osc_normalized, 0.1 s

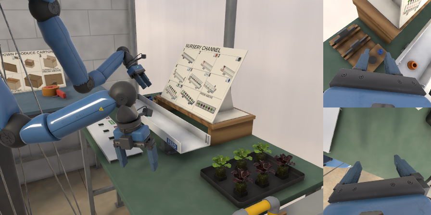R 537 -93 909, 12 9 -99, 98 -17 11, 94. L 370 598 974, 63 -16 -76, -24 -97 1, 44. Base. Camera 758 -739 1321, -21 92 -33, 98 22 -2

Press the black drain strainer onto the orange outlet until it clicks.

[0.000, 0.000, 0.000, 0.000, 0.000, 0.000, -1.00, 0.000, 0.007, -0.029, 0.000, 0.000, 0.000, 0.06, 0.000, 0.000, 0.000]
